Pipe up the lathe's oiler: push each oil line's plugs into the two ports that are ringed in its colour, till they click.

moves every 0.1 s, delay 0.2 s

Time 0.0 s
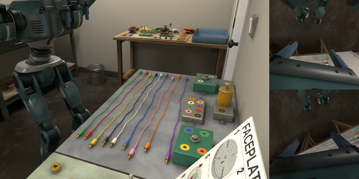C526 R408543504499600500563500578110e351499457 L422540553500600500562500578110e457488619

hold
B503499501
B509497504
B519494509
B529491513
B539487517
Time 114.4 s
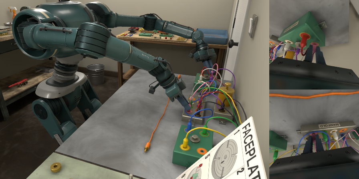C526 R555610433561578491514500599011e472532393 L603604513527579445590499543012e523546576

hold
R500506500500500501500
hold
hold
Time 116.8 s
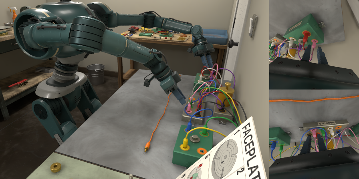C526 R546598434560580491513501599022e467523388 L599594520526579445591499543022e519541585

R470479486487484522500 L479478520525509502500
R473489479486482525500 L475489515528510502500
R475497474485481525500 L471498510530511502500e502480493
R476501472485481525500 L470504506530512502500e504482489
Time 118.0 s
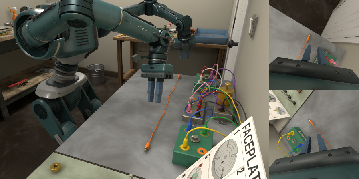C526 R513590403484585450424522562022e465510392 L565591533519585548598488483022e523523573

R489519476486483523500 L490523507525509501500e510509467
R493523481487484520500 L497525507522508501500e509512467
R497527485490488515500e514529506 L503526508516506501500
R499530487494492510500 L505527508509504501500
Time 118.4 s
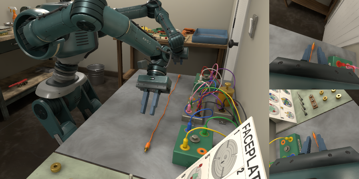C526 R509597395475569432409507541022e472515398 L561599535525567570595497469022e527527560

R499528489497496506500 L506522507
R500521492e503518499 L505517505501501500500
R500513495e499514495 L503511503
R500508497e498512494 L501506501500500500500
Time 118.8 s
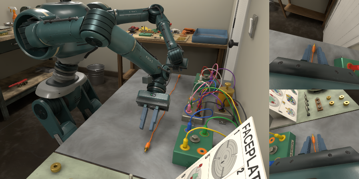C526 R509608390473562426406499533022e475526398 L564608538527561574594500466022e528532556

L500502500
hold
R500500500
hold
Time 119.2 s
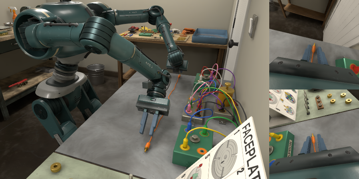C526 R509610390473562426406500534022e474529397 L564610538527561574594500466022e528533556

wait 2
R502507496 L504507504
R504514492 L506513508
R504517491500501500500 L506517509
R502516494e500514499 L504516505
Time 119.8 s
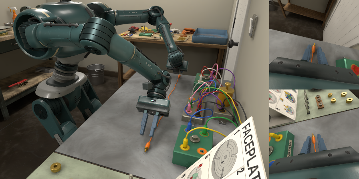C526 R510613387473562426406500534022e475531397 L565613541527561574594500466022e528535556

R501514497e499516497 L502514503
R500512499e499514497 L501511501
R501508500e500508499 L500509500
R500506500e499505501 L500507500
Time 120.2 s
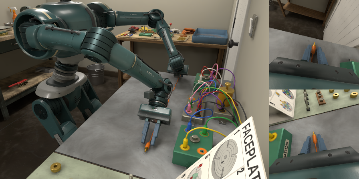C526 R510618386473562426406500535022e475537396 L566618542527561574594500466022e529538556

Re501502501
hold
hold
R500502500500500500477 L500503500499500500478
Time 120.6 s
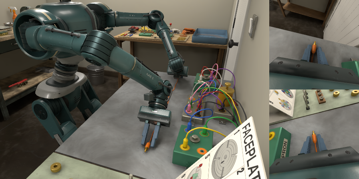C526 R510619386473562426406500535023e475538396 L566619542527561575594500466022e529539555

hold
hold
hold
hold
hold
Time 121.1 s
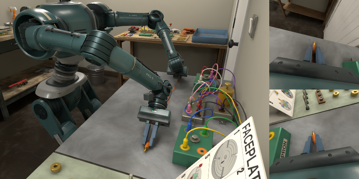C526 R510619386473561426406500535012e475538396 L565619542527561575594500466012e529539555

R502494500503501499500 L502494498497497501500
R503484499505504498500 L502484497495493501500
R504471498507507497500 L501471493492488502500
R504463497509510496500 L498464489490484502500e499482505
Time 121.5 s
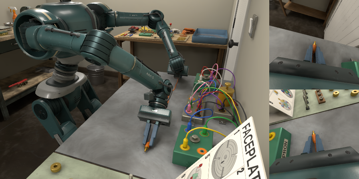C526 R511616386472564429407500537012e474536395 L566616541523564574595500470012e529538556

R507460496512512494500 L498460483487480502500e499480502
R509459495513513493500 L498460479486478501500
R511460494513513492500 L498460475485477500500
R512461494513514491500 L498461473484477499500
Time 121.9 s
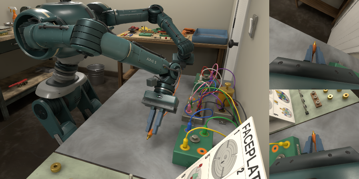C526 R514598384467578447415500553012e468527388 L565599533500578563600499501012e528530558

R512463494512514491500 L498463470484477498500
R512464493512514490500e491486494 L498465467485478497500
R513466494511513490500 L497466462486478496500
R513467493510513490500 L496467458487479495500e499487488
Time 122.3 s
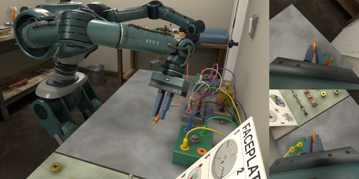C526 R518585382469589466426500567012e463521385 L565585522487589544596500529012e527525557

R512470494509512490500 L496470453487480494500e499486484
R512472494508512489500 L497473449488480493500e499487480
R512474494507511490500 L496475446490481493500e498489476
R513476494507510490500 L495477444490483492500e498490474
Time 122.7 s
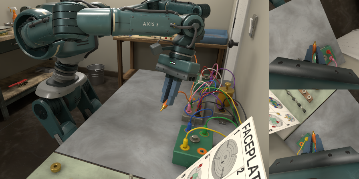C526 R524570379480597486441500581012e460517383 L563571500485597521581500559012e527520551

R514481494507510489500 L495481441490484491500e497491471
R515485492507510487500 L496486441490484489500e495492475
R517493491508509484500 L497496444488485486500e497495483
R520502490510508481500 L499506450486487483500e499499494
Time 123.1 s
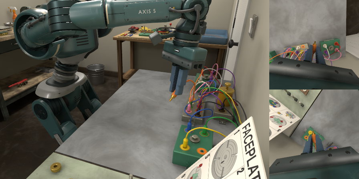C526 R529563377493600496452500588012e458516383 L562564479494600507567499575012e526516539

R524516489511506477500 L503521462485490480500e502504509
R525527488511503475500 L505534474484494477500e505510520
R524536488511502475500 L506544486484497477500e506514527
R523539489510501476500 L505548494485499478500e505517525
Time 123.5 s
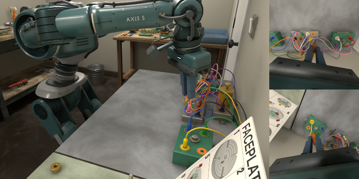C526 R539569372523597511460500591012e451522375 L562571462522597487554499584012e526517540

R522539491509500478500 L505547498487500481500
R518539492508499481500 L503544498489501484500
R512537494505500487500 L502540498493501489500
R506536496503500493500 L501537499496501494500
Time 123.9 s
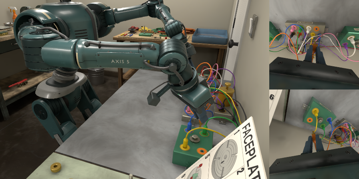C526 R547585369551583523460499592012e445536370 L564590460547583470554500584012e528525548

R503528500501500497500 L501529500498500497500
R501521500e502507501 L501521501e501508498
R500512501 L500512500e500502497
R499507500 L500506500e500501499
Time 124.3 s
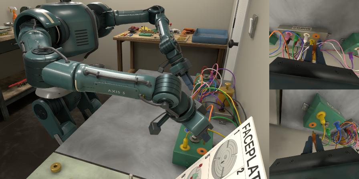C526 R549597368557579525460500592012e445543370 L564604460552579467554500584012e529533548

Le500501500
hold
R500500500
hold
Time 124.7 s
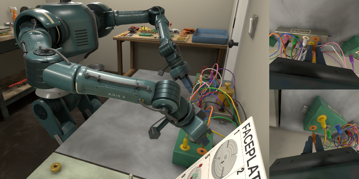C526 R549599368557579525460500592012e445544370 L564604460552579467554500584012e529533547

hold
R500503501 L500502500
R499506501 L500505501
R499509501 L500508501
R499511500 L500510501
R500513499500500501500 L499512500501500501500
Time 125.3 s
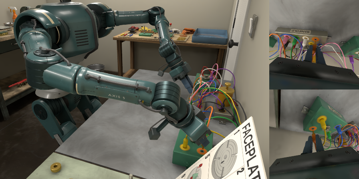C526 R549600368557579525460500592012e445545370 L564606460552579467554500584012e529534547

R499514499499500502500 L499514500502500502500
R499518499499500503500 L499518501
R498522499499500503500 L499522502502500503500
R498527498498500505500 L498527502503500505500
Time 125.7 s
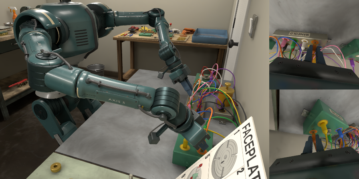C526 R549604368556579525460500592012e446547371 L564609460552579467554499584012e529536546

R497530498498500506500 L498531503504500506500
R497530498498500507500 L497530503504500506500
R497528498 L497528502504500506500
R498518499499499504500 L498518502503500504500
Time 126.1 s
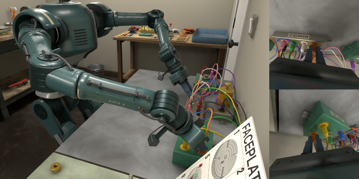C526 R549605368557578524461501592012e447548372 L564610460552579467554500584012e529538546

R499508499500499502500e497497498 L499507501502500502500e500499501
R500505499 L500505501501500501500e500497500
R500505499500500502500
hold
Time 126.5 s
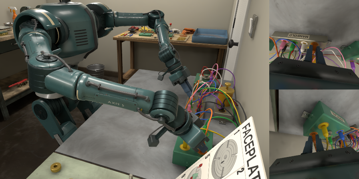C526 R549605368557579525460500592012e446547371 L564610460552579467554500584012e529537547

hold
R500502499500500501500 L500502501
R500500500500500500500 L500499500501500500500
R500499500 L500498500
hold
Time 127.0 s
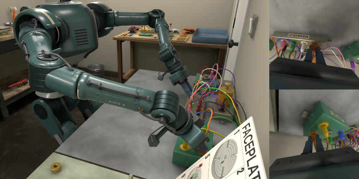C526 R549605368557579525460500592012e445547371 L564610460552579467554500584012e529537547

hold
hold
L500500500
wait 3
R500499500500500500510 L500500500500500500510
hold
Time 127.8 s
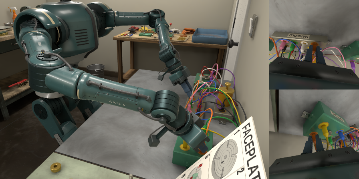C526 R549605368556579525460500592012e446547371 L564610460552579467554499584012e529537547

hold
hold
R499501499 L499500501
R494493497 L494492504
R487482495 L488481508
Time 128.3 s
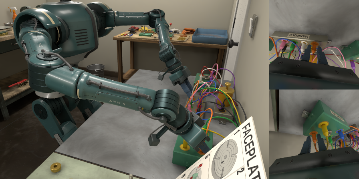C526 R549605368556579525460500592022e446546371 L564610460552579467554500584022e529537547

R477468490 L480467514
R469458487500500500513 L472457518500500500513e496472524
R466458489 L470458518
R468465494500500500526 L471465516500500500525
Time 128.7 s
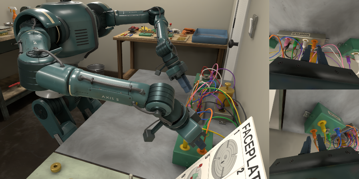C526 R542596365557579525460500592022e436541366 L558600464552579467554500584022e528529554

R472474499 L473474514
R474480502500499500517e473490495 L474480512500500501517e496493508
R477486505 L477486510e496489507
R480490506501500500505 L481490508500500500505
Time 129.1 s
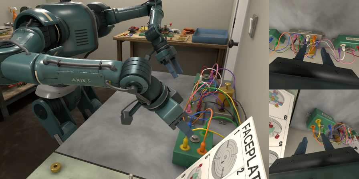C526 R529582363557579524460500592056e423537363 L546587471552579467554500584056e526523561

R485494505 L486494506
R491496503 L490496503
R495498502 L494498502
R497499502 L497499501
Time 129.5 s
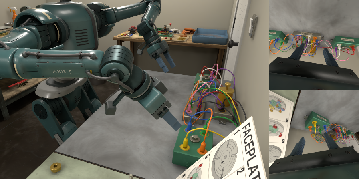C526 R521577365557578525460500592065e415535362 L538582474552579467554500584065e525520563

hold
hold
hold
hold
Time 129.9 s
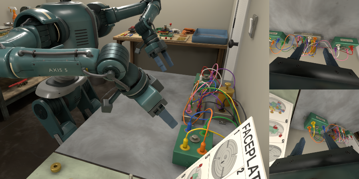C526 R521577365557578525460500592065e415535362 L538582474552579467554500584065e525520563

hold
hold
hold
hold
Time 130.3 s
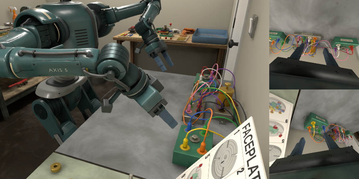C526 R521577365557578525460500592065e415535362 L538582474552579467554500584065e525520563

hold
hold
hold
hold
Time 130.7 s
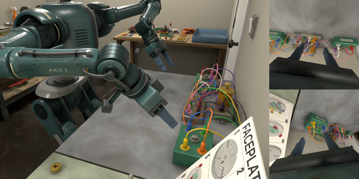C526 R521577365557578525460500592065e415535362 L538582474552579467554500584065e525520563

done
